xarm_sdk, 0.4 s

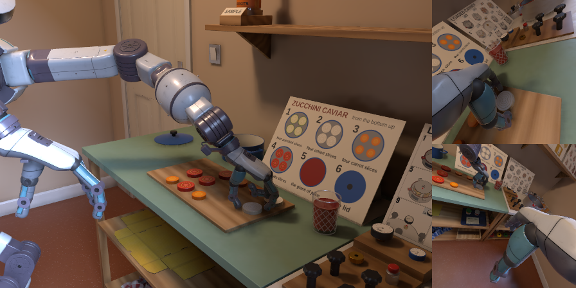R 490 -490 186, 0 0 -100, 100 0 0, 119, tips 21 -14 152, 30 130 154, 6 130 155. L 918 -208 26, 0 -1 -100, -96 29 0, 41, tips 21 -16 147, 22 -99 147, 8 -54 93. Base. Camera 731 -1199 543, 8 95 -32, 100 -9 0
right.set_servo_cartesian([489.8, -490.3, 186.2, 179.9, 0.0, 90.0])
right.set_gripper_position(850)
right.move_thumb(21.3, -13.5, 151.9)
right.move_index(30.0, 129.6, 153.6)
right.move_middle(5.7, 130.2, 154.5)
left.set_servo_cartesian([918.2, -208.1, 26.4, -179.8, -0.3, -106.6])
left.set_gripper_position(290)
left.move_thumb(20.9, -15.9, 146.7)
left.move_index(21.8, -99.4, 147.2)
left.move_middle(8.5, -54.2, 93.1)
base.move(0.0, 0.0, 0.0)

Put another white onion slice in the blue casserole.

right.set_servo_cartesian([490.5, -490.5, 185.9, 179.9, 0.0, 90.0])
left.set_servo_cartesian([918.4, -208.1, 16.4, -179.3, -0.2, -106.6])
left.set_gripper_position(198)
left.move_thumb(23.3, -26.3, 139.6)
left.move_index(24.1, -89.8, 140.5)
left.move_middle(8.5, -54.2, 89.1)
